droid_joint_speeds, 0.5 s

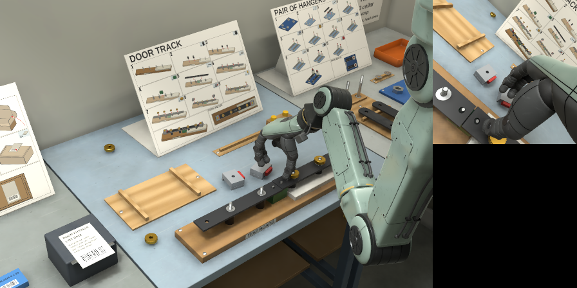R joints 19 3 113 22 -86 -33, 549 -60 930, -2 0 -100, 94 33 -1, 61, tips 31 13 149, 31 93 150, 8 93 150, -13 48 79. Torso joints 736. Base. Camera -393 662 1812, 71 -41 -57, -48 -88 4

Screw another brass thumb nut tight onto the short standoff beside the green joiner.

[0.16, -0.08, 0.09, 0.08, -0.07, -0.13, 0.61, -0.016, 0.009, -0.003, 0.000, 0.000, 0.000, 0.000, 0.000, 0.000, 0.000, 0.000, 0.000, 0.000, -0.001, 0.000, 0.003]
